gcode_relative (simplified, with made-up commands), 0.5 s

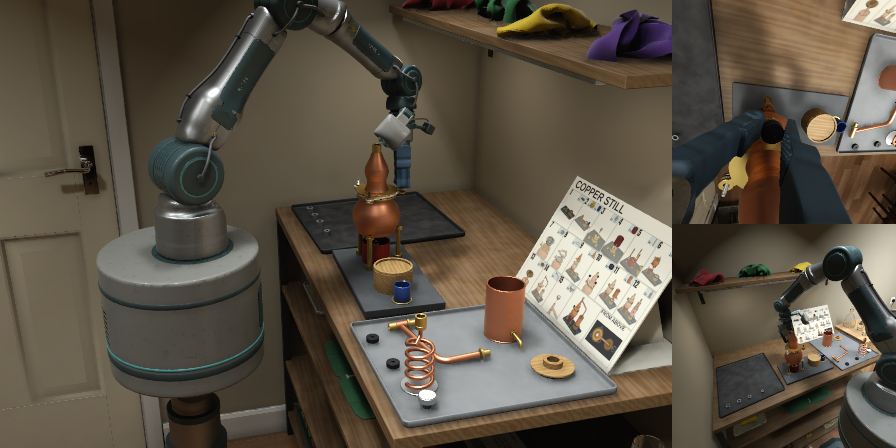R 564 161 228, -3 -18 -98, -20 -96 18, 26. Base. Camera -52 -1566 825, 23 90 -36, 97 -25 -2

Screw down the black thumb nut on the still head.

G91 G1 X-9.6 Y7.0 Z0.5 A-0.1 B0.4 C-54.6 S17.0
